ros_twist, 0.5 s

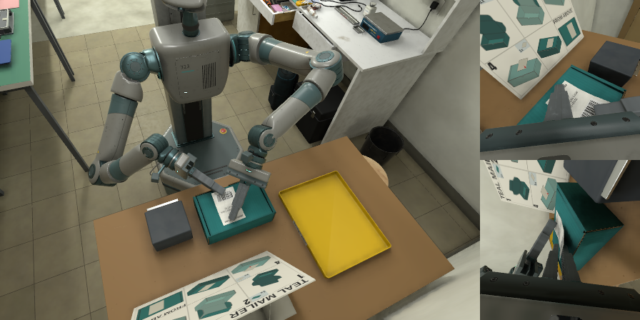R 650 -105 90, 74 61 -29, -37 0 -93, 8. L 743 -99 87, 53 -56 -64, -73 -69 0, 0. Base. Camera 1052 -267 897, -50 28 -82, 39 92 7

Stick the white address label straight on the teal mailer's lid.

right_twist: {linear: {x: -0.078, y: -0.045, z: 0.057}, angular: {x: -0.12, y: -0.06, z: 0.07}}
right_gripper: {position: 0.031}
left_twist: {linear: {x: -0.003, y: 0.001, z: 0.001}, angular: {x: 0.00, y: 0.00, z: 0.00}}
left_gripper: {position: 0.000}
cmd_vel: {linear: {x: 0.000, y: 0.000}, angular: {z: 0.000}}
